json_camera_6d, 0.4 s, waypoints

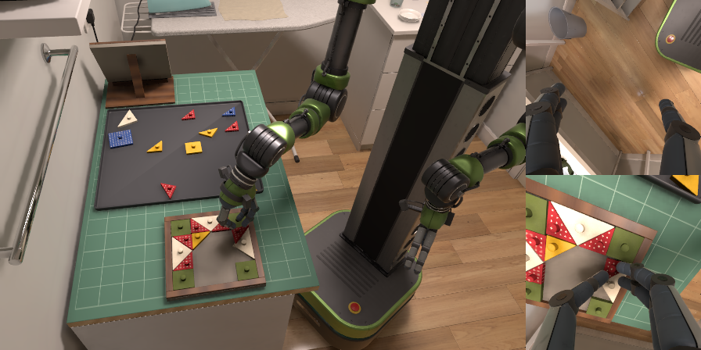R -64 118 991, -5 68 73, 81 -40 43, 11, tips 0 -15 146, 12 13 147, -12 13 146. L 400 201 1002, -17 92 37, 53 -23 82, 126, tips 0 75 145, 12 -74 147, -12 -74 147. Base. Camera 870, 5 -68 -73
{"right": {"position": [-0.064, 0.118, 0.991], "rotation": [-0.584, -0.610, 0.535, 0.810, -0.400, 0.429], "gripper": 0.011, "thumb": [0.000, -0.015, 0.146], "index": [0.012, 0.013, 0.147], "middle": [-0.012, 0.013, 0.146]}, "left": {"position": [0.400, 0.201, 1.002], "rotation": [-0.832, -0.328, 0.446, 0.529, -0.231, 0.817], "gripper": 0.126, "thumb": [0.000, 0.075, 0.145], "index": [0.012, -0.074, 0.147], "middle": [-0.012, -0.074, 0.147]}, "base": [0.000, 0.000, 0.000]}

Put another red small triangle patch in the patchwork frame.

{"right": {"position": [-0.097, 0.038, 1.038], "rotation": [-0.182, -0.723, 0.666, 0.982, -0.100, 0.160], "gripper": 0.010, "thumb": [0.000, -0.015, 0.146], "index": [0.012, 0.013, 0.147], "middle": [-0.012, 0.013, 0.147]}, "left": {"position": [0.400, 0.201, 1.002], "rotation": [-0.832, -0.327, 0.447, 0.530, -0.231, 0.816], "gripper": 0.126, "thumb": [0.000, 0.075, 0.145], "index": [0.012, -0.074, 0.147], "middle": [-0.012, -0.074, 0.147]}, "base": [0.000, 0.000, 0.000]}
